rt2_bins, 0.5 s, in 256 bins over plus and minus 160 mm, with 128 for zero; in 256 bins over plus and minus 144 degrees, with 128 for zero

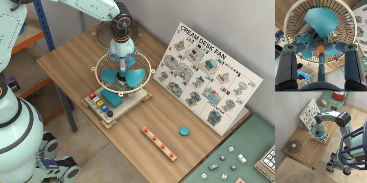R 435 -149 208, 1 -1 -100, 33 -95 1, 24, tips 0 -21 132, 18 8 133, -16 11 133. Base. Camera -75 -794 1168, 39 43 -81, 74 -67 0

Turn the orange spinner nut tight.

0 128 128 128 128 128 123 239 128 128 128 128 128 128 128 128 128 128 128 128
